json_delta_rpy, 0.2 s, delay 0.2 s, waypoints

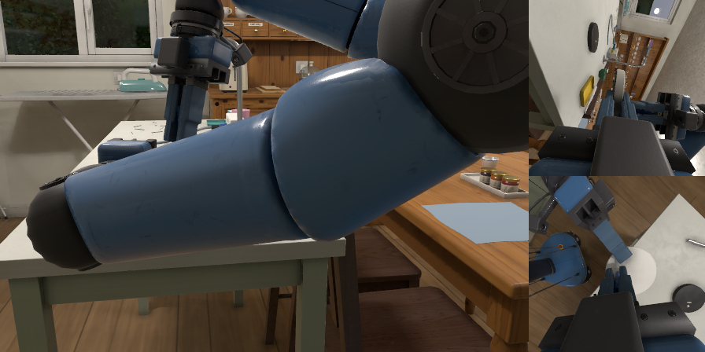R 629 -80 163, 3 29 -96, 99 -12 0, 11. L 647 -47 124, 36 -93 -5, 0 -5 100, 15. Camera 287 417 266, 39 -88 -26, -91 -41 0

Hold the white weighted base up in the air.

{"right": {"position": {"x": -1.7, "y": -10.0, "z": 1.6}, "rotation": {"roll": 13.7, "pitch": -8.4, "yaw": 28.6}, "grip": 0.00}, "left": {"position": {"x": -0.3, "y": 0.4, "z": 9.8}, "rotation": {"roll": 15.1, "pitch": 1.7, "yaw": 0.2}, "grip": 0.00}}
